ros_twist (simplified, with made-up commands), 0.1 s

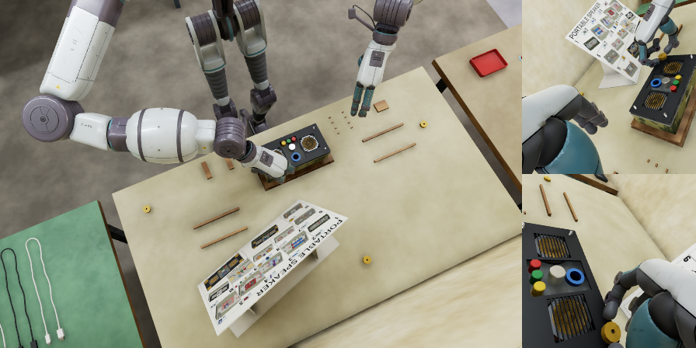R 537 -96 74, 0 -3 -100, 72 70 -2, 12, tips 15 35 133, 35 80 135, 9 55 89. L 445 243 192, 1 1 -100, -81 58 0, 119, tips 21 14 152, 29 -129 154, 6 -130 155. Base. Camera 861 -262 1185, -29 12 -95, 41 91 -1

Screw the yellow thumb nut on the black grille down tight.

right_twist: {linear: {x: 0.000, y: 0.000, z: 0.000}, angular: {x: 0.00, y: 0.00, z: 0.00}}
right_gripper: {position: 0.004}
right_thumb: {thumb_x: 0.007, thumb_y: 0.017, thumb_z: 0.000}
right_index: {index_x: -0.010, index_y: -0.013, index_z: 0.000}
right_middle: {middle_x: 0.000, middle_y: 0.000, middle_z: 0.000}
left_twist: {linear: {x: 0.000, y: 0.000, z: 0.000}, angular: {x: 0.00, y: 0.00, z: 0.00}}
left_gripper: {position: 0.119}
left_thumb: {thumb_x: 0.000, thumb_y: 0.000, thumb_z: 0.000}
left_index: {index_x: 0.000, index_y: 0.000, index_z: 0.000}
left_middle: {middle_x: 0.000, middle_y: 0.000, middle_z: 0.000}
cmd_vel: {linear: {x: 0.000, y: 0.000}, angular: {z: 0.00}}
